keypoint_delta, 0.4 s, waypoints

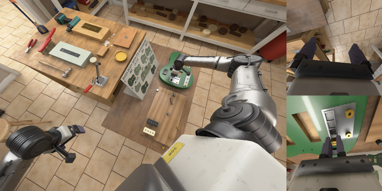R 268 727 465, 1 100 0, -39 0 -92, 15. L -338 493 -31, 0 100 0, -75 0 -66, 94. Base. Camera 807, 0 94 34, 100 0 0

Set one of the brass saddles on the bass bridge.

R501507499495500486506500513 B500500500
